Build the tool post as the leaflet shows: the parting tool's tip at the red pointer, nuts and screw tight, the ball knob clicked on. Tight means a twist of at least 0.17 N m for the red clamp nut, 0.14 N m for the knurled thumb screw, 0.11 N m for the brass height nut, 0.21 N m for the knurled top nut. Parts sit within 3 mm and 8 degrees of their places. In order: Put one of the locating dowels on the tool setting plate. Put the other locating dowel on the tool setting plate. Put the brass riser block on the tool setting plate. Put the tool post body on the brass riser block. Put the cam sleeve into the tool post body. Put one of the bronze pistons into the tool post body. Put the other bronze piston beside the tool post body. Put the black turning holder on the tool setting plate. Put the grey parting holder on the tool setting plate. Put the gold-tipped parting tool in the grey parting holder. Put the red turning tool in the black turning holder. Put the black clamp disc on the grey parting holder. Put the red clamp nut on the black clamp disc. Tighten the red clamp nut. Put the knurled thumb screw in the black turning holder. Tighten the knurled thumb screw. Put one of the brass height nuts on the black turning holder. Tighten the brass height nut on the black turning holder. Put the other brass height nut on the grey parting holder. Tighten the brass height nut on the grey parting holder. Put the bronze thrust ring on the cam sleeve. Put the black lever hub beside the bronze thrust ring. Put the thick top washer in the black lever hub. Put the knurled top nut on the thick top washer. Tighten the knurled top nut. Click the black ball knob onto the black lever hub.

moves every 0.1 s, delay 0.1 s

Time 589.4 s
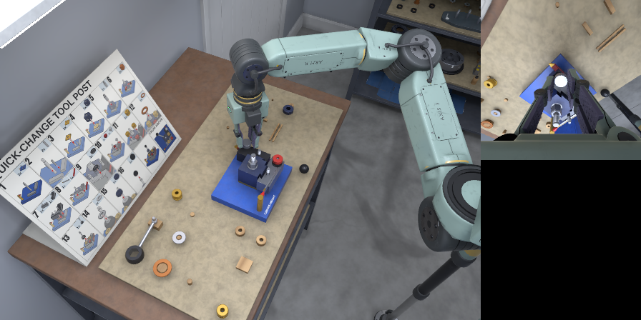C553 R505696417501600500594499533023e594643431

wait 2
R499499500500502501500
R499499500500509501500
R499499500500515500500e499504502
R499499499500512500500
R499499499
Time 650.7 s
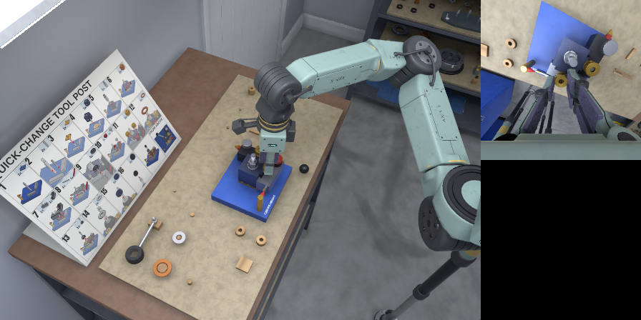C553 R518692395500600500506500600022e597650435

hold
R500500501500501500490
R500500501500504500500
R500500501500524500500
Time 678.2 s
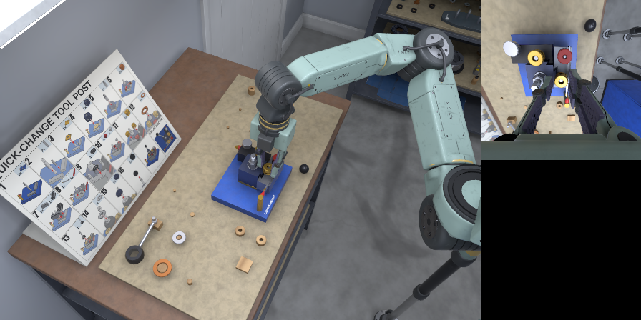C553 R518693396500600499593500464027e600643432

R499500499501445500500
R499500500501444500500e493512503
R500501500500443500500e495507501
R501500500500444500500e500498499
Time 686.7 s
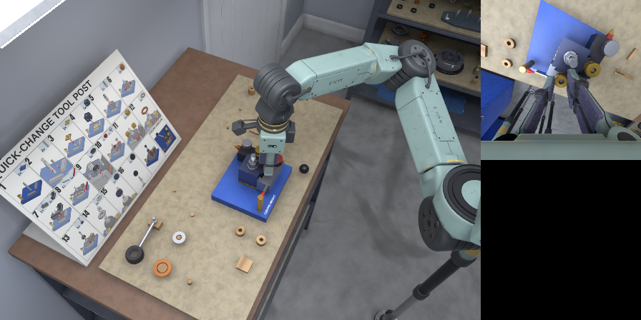C553 R518693396500600500506500600022e596654436

R501500501500500500490
hold
hold
hold
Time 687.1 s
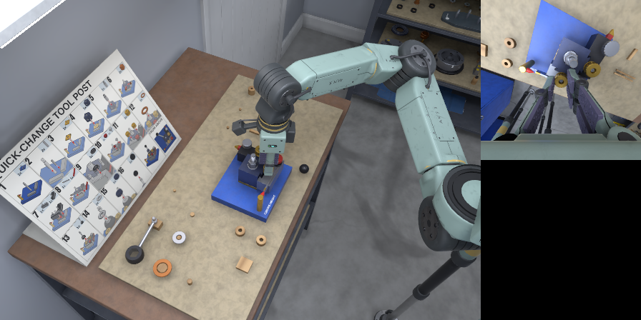C553 R518693396500600500505500600021e596654436

hold
R500500501500514500500
R500500501500528500500
R500500501501532500500
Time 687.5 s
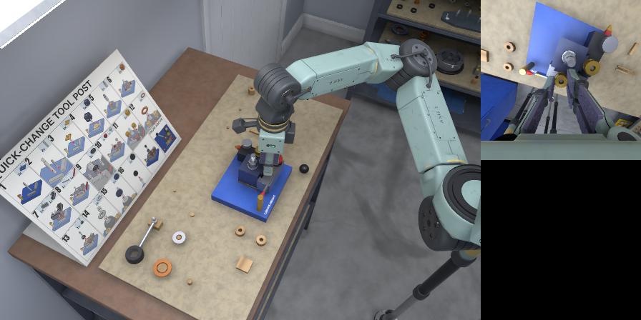C553 R518693396500600500518500598021e596653435

R500500501501531500500
R500500501500531500500
R500500501500532500500
R500500500500532500500
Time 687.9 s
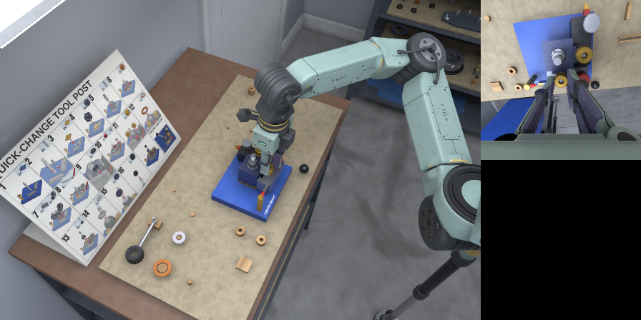C553 R518693396500600499560500580021e599647434

R500500500501529499500
R500500501501519499500
R501500501500509500500
hold
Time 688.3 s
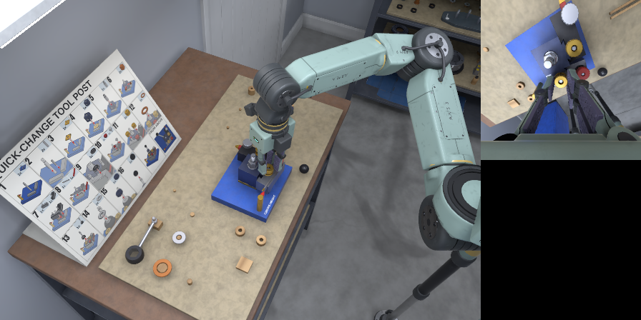C553 R518693395501600500582500557022e600642432

hold
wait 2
R500500501500501500500
R500500501500509500500e499502501
R500500501501515500500e495509503
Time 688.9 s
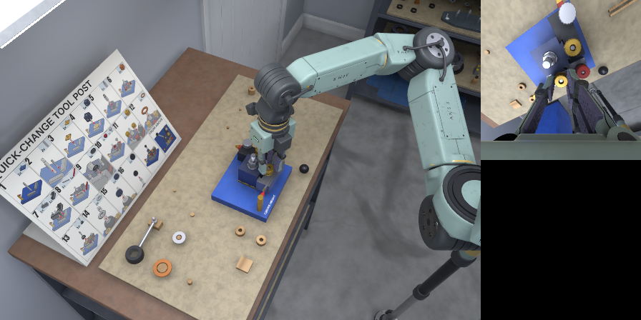C553 R518693395500600499583500555021e600642432

R500500502501512500500
hold
hold
hold
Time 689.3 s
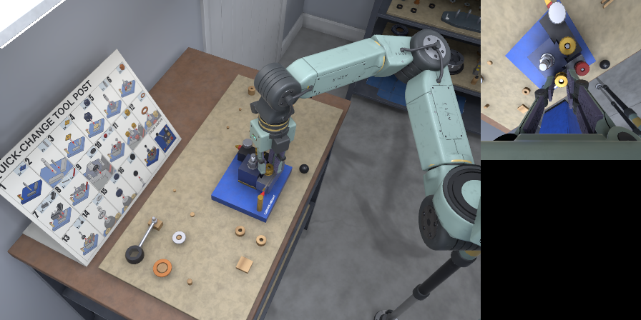C553 R518693395500600499590500543021e599645433

hold
hold
R500500502500499499500
R500500502500498499500
R500500502501496500500
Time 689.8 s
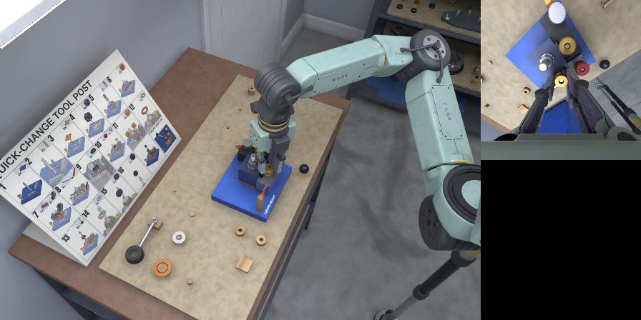C553 R518693395500600499590500543021e599645433

R500500501501495500500
R500500501501496500500
R500500501500497500500
R501500500500497500500
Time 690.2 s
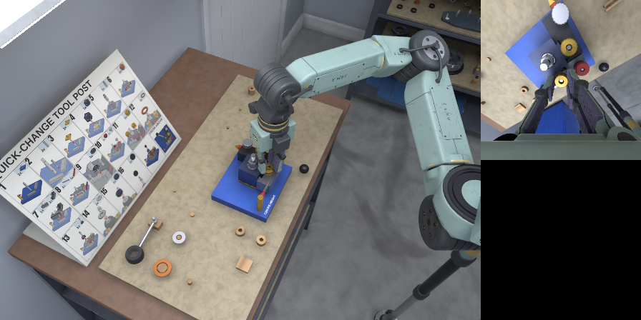C553 R518693396500600500588500548021e599645433

hold
R500500500500499500510
R500500500500500500506
hold
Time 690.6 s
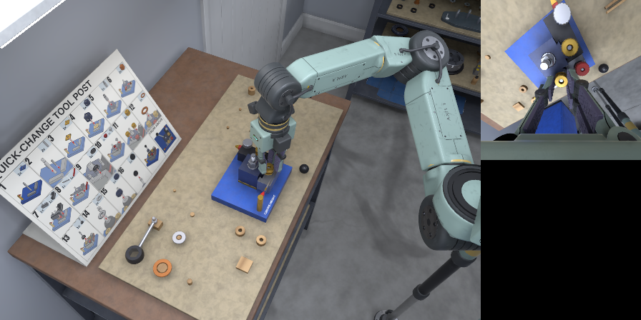C553 R518693396500600500587500550022e599646433

R500500500
hold
hold
R500493500
R500484500
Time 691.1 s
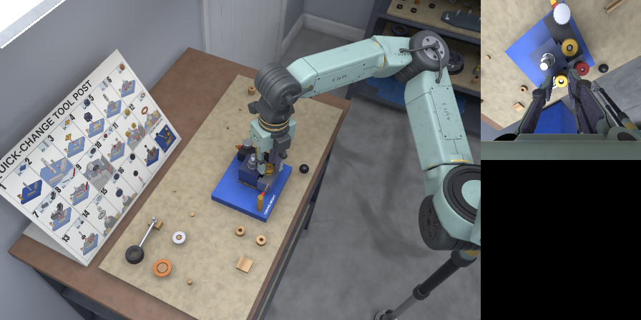C553 R518693396500600500587500550027e599646433

R498476498500498500500e494492496
R494472494500496499527e488491494
R485484486500489499500
R475498477500482500500
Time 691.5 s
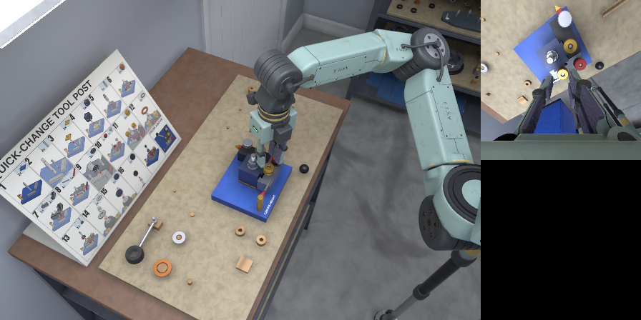C553 R517684395500600499585500552028e597642432

R468511470501477500500
R465517467500474500500
R464520465500473501500
R464520466500474501500
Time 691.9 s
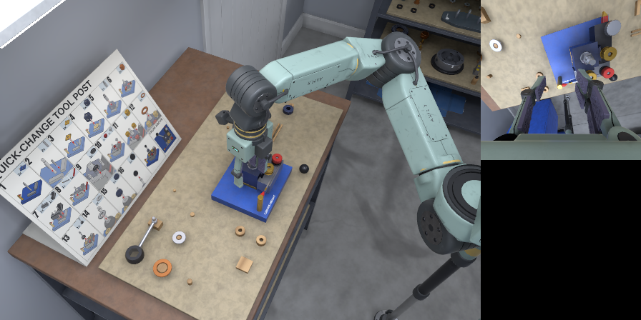C553 R504686383501600500563499577054e579644428

R463519465500473501500
R463519466500473501500
R463519466500473501500
R463520465500473501500
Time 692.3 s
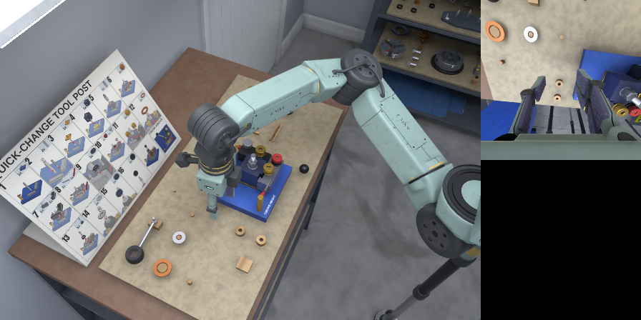C553 R488695368501600500528499596054e559649420

R463520465500473501500
R464519466499473501500
R464519466499474501500
R465519468500475501500
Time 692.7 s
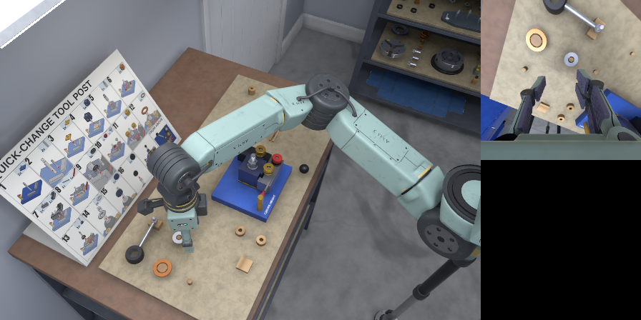C553 R471703353501600500487500599054e542656407

R472516474500479502500
R481513482500486502500
R490507492500493501500
R496504497
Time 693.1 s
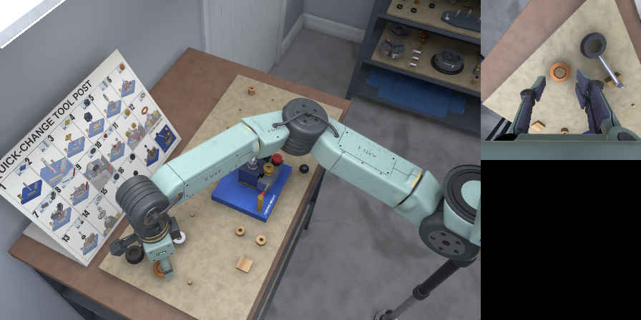C553 R459710342501600500458500591054e532660394

hold
hold
hold
hold
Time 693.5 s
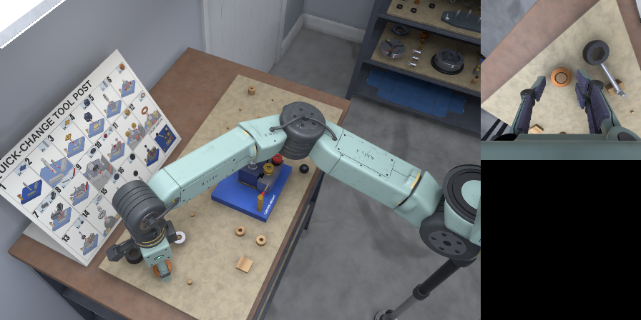C553 R458711342500600500456500590054e531661393

hold
R500501501
R500503501
R500506500
R500508500
R500507500
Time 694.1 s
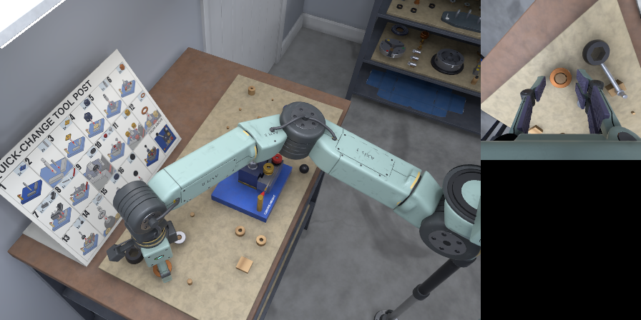C553 R458713342500600500456500590054e531662394

R500505500
hold
hold
R500500500500500500477
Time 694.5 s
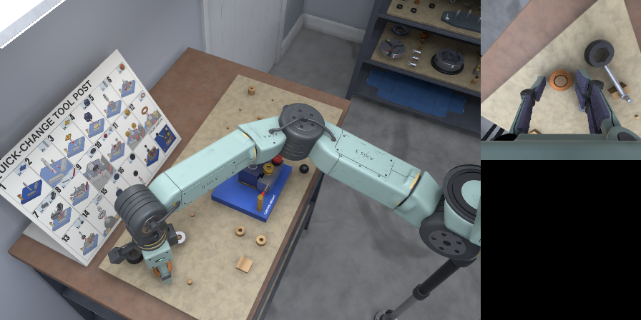C553 R458715342500600500456500590054e531663394

hold
hold
hold
hold
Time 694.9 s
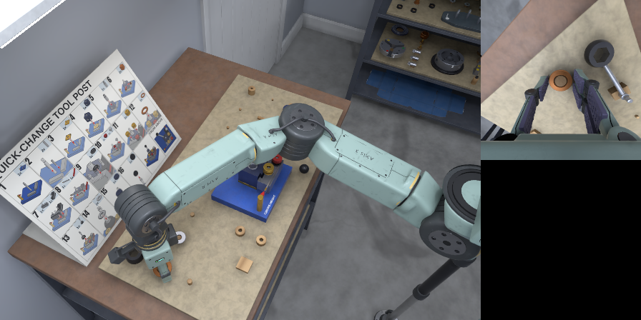C553 R458715342500600500456500590041e531663394

hold
hold
hold
hold
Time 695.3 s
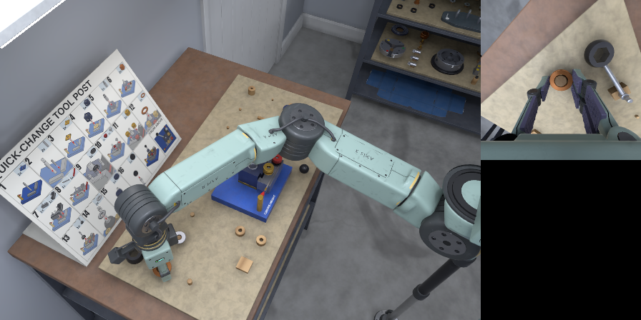C553 R458715342500600500456500590039e531663394

R500500500500500500490
hold
hold
hold
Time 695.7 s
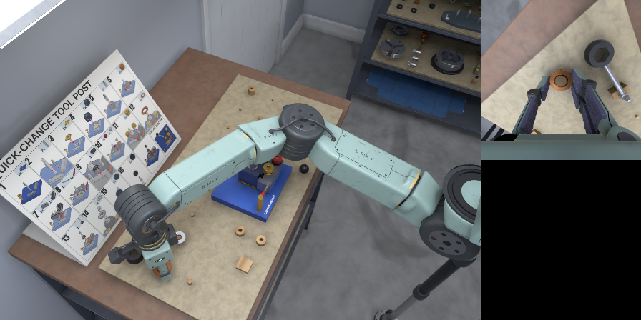C553 R458715342500600500456500590039e531663394

hold
R500492500
R500483501
R503473504500497500500
R508467509500494500500
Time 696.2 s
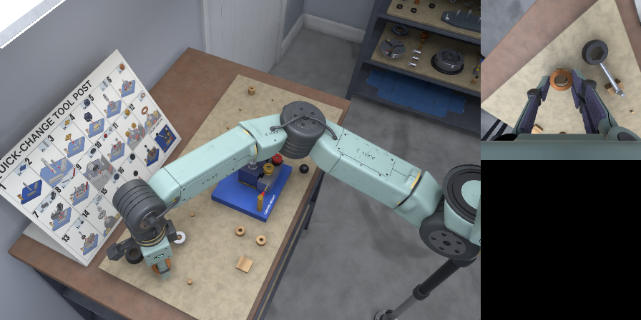C553 R458710342500600500456500590039e531661394

R517469521500487500500e514489519
R526477532500480500500
R532483539500476499500
R534484540500475499500e532490535
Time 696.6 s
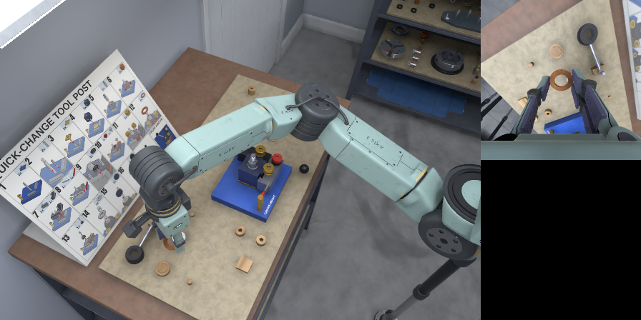C553 R467698352499600500436499577039e538656402

R535484542500474499500e537485534
R535484542500474499500e538489532
R535484542500474499500
R535485542500473499500e540492526
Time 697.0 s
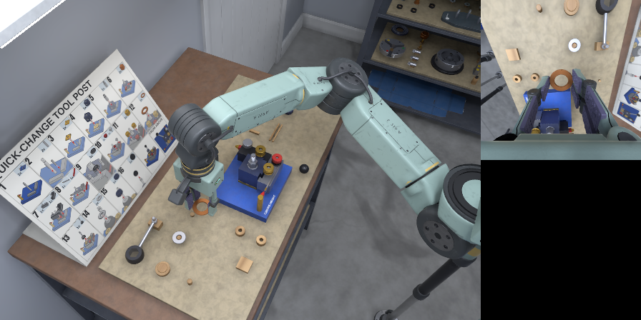C553 R482691370499600500412499547039e554651417

R535485542501473499500e543490523
R534484541501474499500e540495520
R534484541500474499500e542493517
R533486540500475498500e542492514
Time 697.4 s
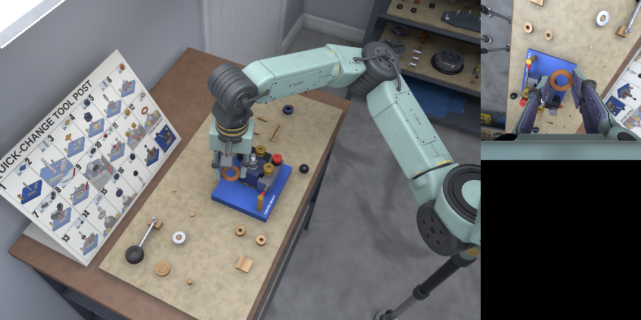C553 R498684388499600501400499509039e573649427

R527493533500480499500e533499511
R519501523500486499500e523506509
R510509512501492499500e513504505
R503511503e507498501
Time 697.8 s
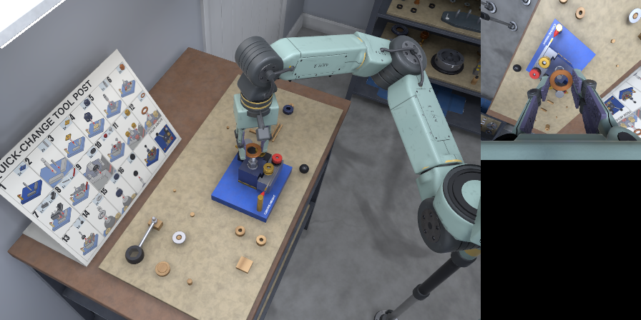C553 R509682400500600501402500482039e588648432

R500508500e505494499
R499504500e504492498
hold
hold
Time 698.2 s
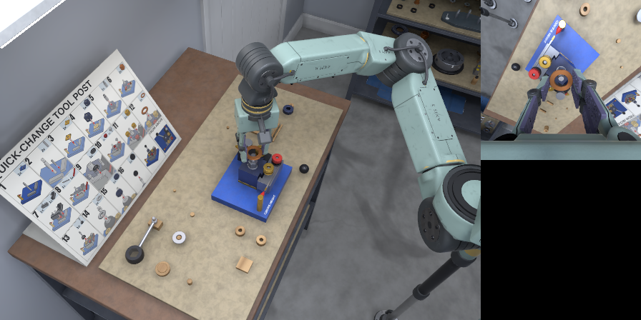C553 R509685401500600501402500481039e590646432

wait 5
R500501500
R501502500
R501505500
R500508501
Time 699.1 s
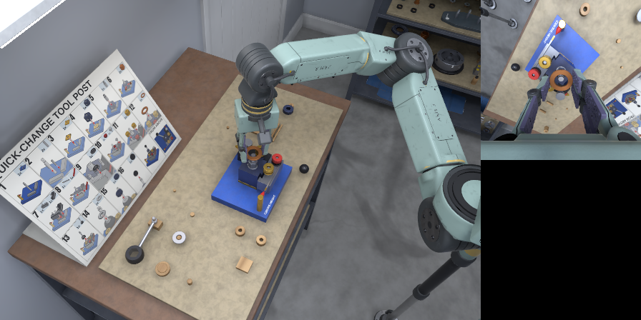C553 R509685400500600501402500481039e591646432

R500511501
R500513500
R500513500
R500511500
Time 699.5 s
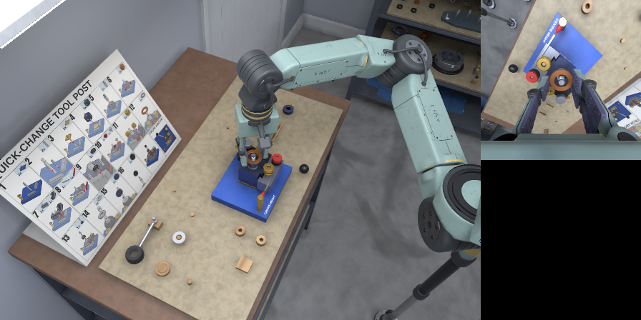C553 R509691401500600501402500481039e591649433

R500510500
R500510500
R500508500
R500506500
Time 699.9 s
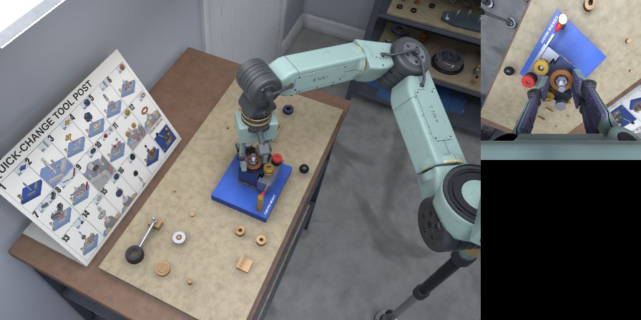C553 R509695401500600501402500481039e591651434

R500503500
hold
hold
hold
R500500500500500500510
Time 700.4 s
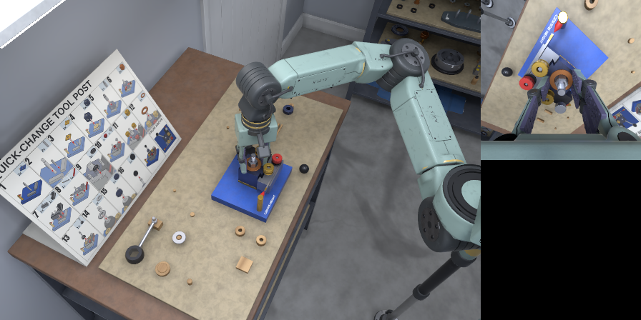C553 R509696401500600501402500481039e591652434

R500500500500500500509
hold
hold
hold
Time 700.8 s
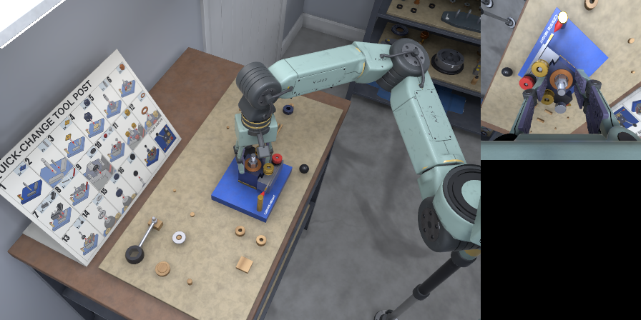C553 R509696401500600501402500481049e591652434

hold
hold
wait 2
R500493500
R500485500
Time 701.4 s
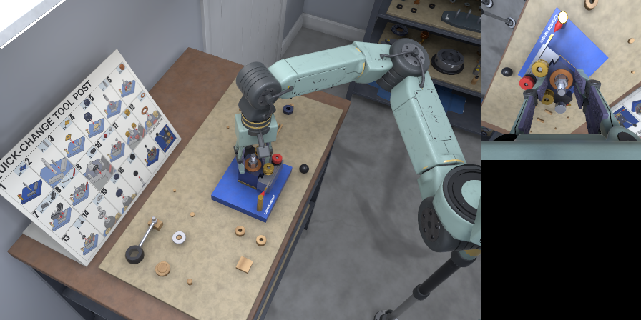C553 R509696401500600501402500481048e591652434

R500474499
R498467498500501500500
R491471494500503500500
R482482489500505500474
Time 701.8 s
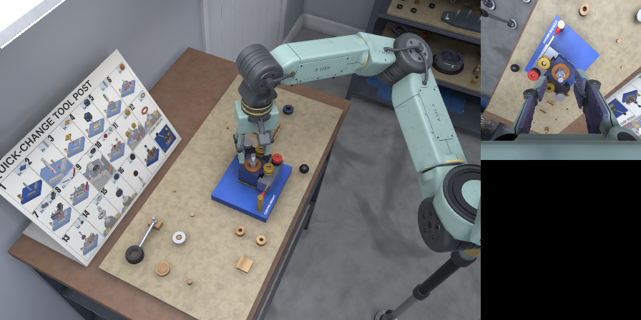C553 R508684400499600501402500482048e590647432

R473497482500508500500
R465508477500510500500
R460514474500512500500
R459516473500512500500
